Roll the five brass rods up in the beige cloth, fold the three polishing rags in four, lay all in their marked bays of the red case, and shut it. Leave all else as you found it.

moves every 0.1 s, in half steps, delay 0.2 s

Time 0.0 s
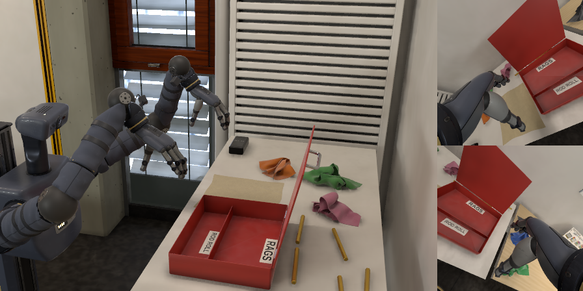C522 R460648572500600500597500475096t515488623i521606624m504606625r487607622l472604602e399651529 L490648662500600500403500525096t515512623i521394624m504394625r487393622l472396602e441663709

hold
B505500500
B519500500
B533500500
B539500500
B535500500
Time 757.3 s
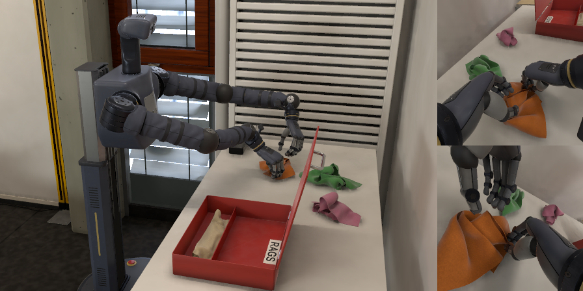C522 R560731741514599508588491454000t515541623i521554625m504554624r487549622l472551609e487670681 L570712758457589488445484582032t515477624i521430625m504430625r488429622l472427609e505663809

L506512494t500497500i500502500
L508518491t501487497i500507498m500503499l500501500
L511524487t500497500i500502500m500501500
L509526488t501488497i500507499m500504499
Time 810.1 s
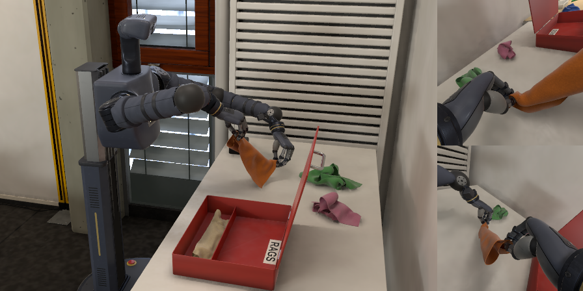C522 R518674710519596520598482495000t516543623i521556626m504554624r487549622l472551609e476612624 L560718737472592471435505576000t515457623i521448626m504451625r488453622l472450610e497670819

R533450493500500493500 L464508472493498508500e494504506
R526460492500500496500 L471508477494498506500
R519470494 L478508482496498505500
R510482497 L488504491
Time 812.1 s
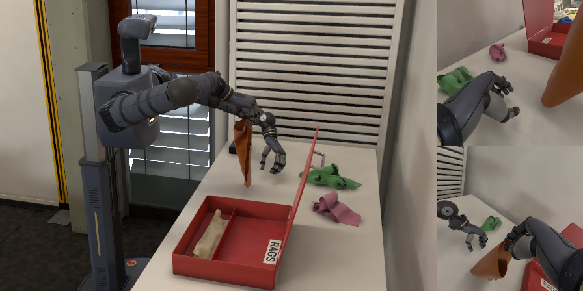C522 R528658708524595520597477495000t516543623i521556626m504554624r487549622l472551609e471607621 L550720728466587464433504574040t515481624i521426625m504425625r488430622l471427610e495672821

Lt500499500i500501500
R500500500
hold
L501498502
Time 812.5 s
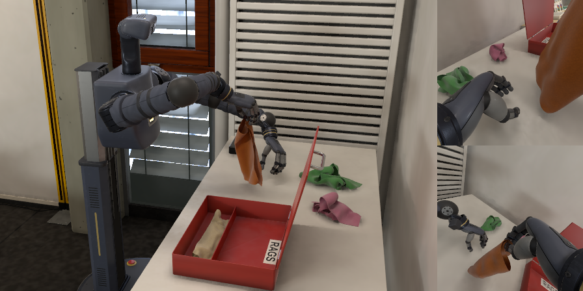C522 R528658708524595520597477495000t516543623i521556626m504554624r487549622l472551609e471607621 L550720728466587464433504574041t515481624i521425625m504425626r488425622l473423609e495672821

hold
L501498502
L499498503
hold
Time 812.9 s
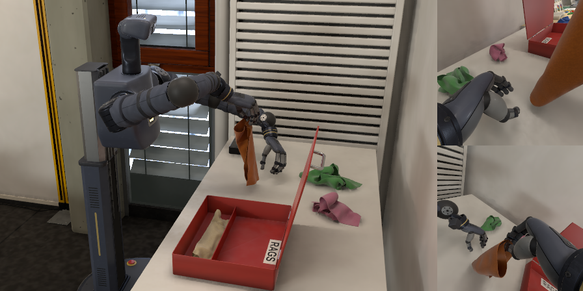C522 R528658708524595520597477495000t516543623i521556626m504554624r487549622l472551609e471607621 L550720729466587464433504574040t516481624i521426625m504425626r488425622l473423609e495672821

hold
L500500500
hold
hold
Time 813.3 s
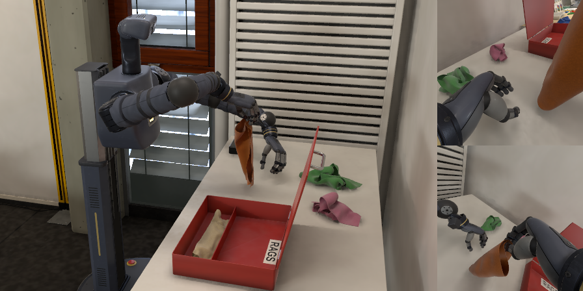C522 R528658708524595520597477495000t516543623i521556626m504554624r487549622l472551609e471607621 L550719729466587464433504574040t516481624i521426625m504425626r488425622l473423609e495672821

hold
hold
hold
hold
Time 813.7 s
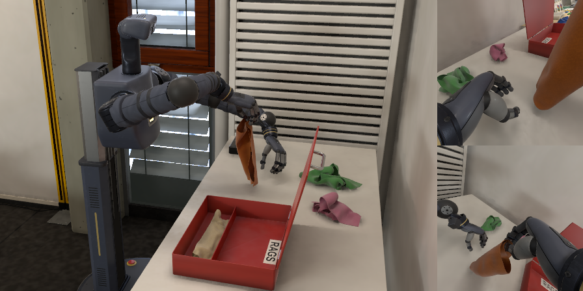C522 R528658708524595520597477495000t516543623i521556626m504554624r487549622l472551609e471607621 L550719729466587464433504574040t516481624i521426625m504425626r488425622l473423609e495672821

L502496508
R502498499 L505492518
L509488527
R502496499 L510484533499500498500
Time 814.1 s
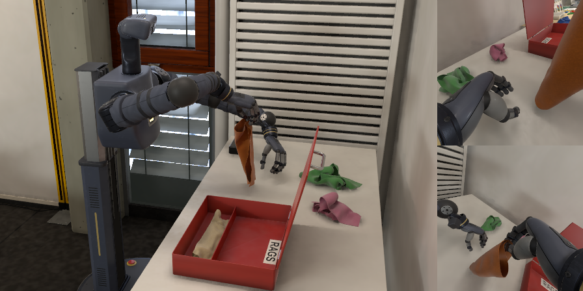C522 R528658708524595520597477495000t516543623i521556626m504554624r487549622l472551609e471607621 L550719730466587464433504574040t516481624i521426625m504425626r488425622l473423609e495672821

R502496499 L508482534497498495500
R503496501 L503484533497496490500
R503496501 L497484534494492485500
R503494501 L488482535492490482500
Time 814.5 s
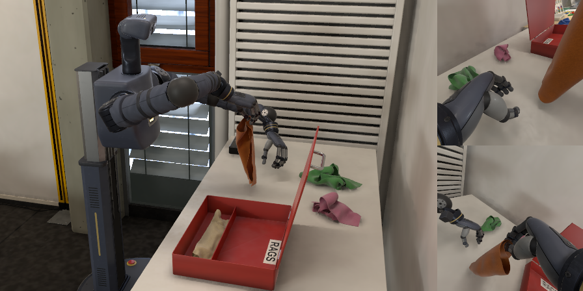C522 R529658707524595520597477495000t516543623i521556626m504554624r487549622l472551609e471606621 L552716736467587463432506573040t516481624i521426625m504425626r488425622l473423609e493671825

R503494501 L479484535492490482500
R504496502 L475484533492492482500
R505496501 L468484532492492482500
R505496501 L465484532490492483500
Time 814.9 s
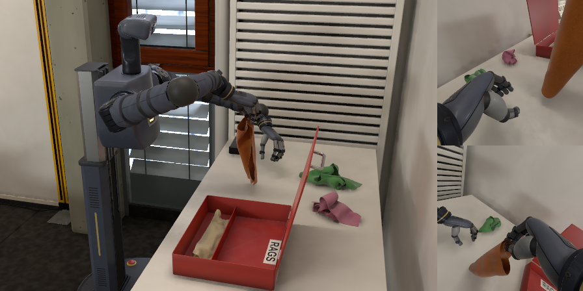C522 R530657708524595520597477495000t516543623i521556626m504554624r487549622l472551609e471606622 L551712744482588456429519568040t516480624i521426625m504425626r488425622l473423609e485669835

R504496502 L468488525492494486500
L477492516494494490500
R503498501 L488496507
hold
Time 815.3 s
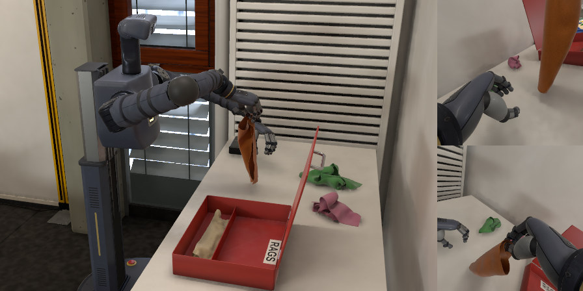C522 R531656708524595520597477495000t516543623i521556626m504554624r487549622l472551609e472606622 L544709750496587450429532562040t516481624i521426625m504425626r488425622l473423609e474666845

hold
hold
hold
hold
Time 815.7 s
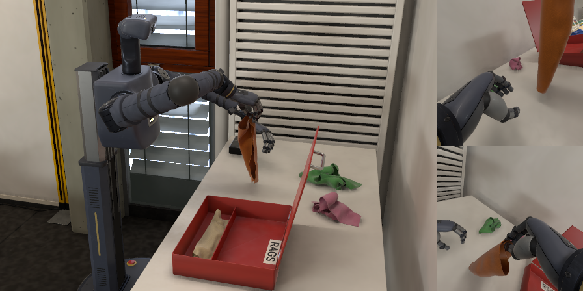C522 R531656708524595520597477495000t516543623i521556626m504554624r487549622l472551609e472606622 L543709751498586449428535561040t516480624i521426625m504425626r488425622l473423609e472665847

R499500498
hold
hold
hold
hold
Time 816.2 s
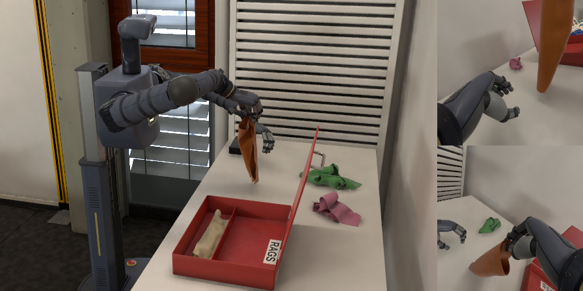C522 R531656708524595520597477495000t516543623i521556626m504554624r487549622l472551609e472606622 L543709751498586449428535561040t516480624i521426625m504425626r488425622l473423609e472665846

hold
R500500500
hold
hold
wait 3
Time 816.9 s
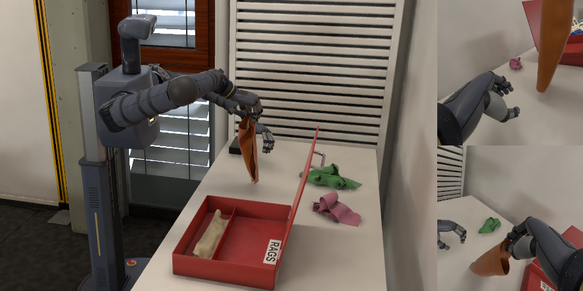C522 R531656708524595520597477495000t516543623i521556626m504554624r487549622l472551609e472606622 L543709751498586449428535561040t516481624i521426625m504425626r488425622l473423609e472665846

hold
hold
hold
hold
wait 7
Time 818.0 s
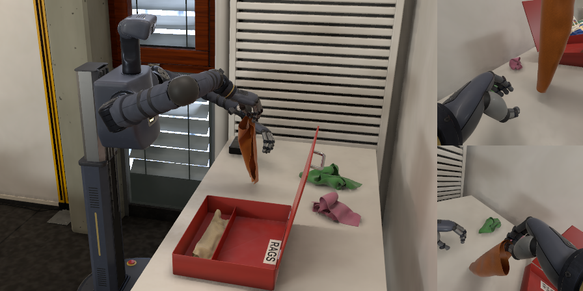C522 R531656708524595520597477495000t516543623i521556626m504554624r487549622l472551609e472606622 L543709751498586449428535561040t516480624i521426625m504425626r488425622l473423609e472665846

hold
hold
hold
hold
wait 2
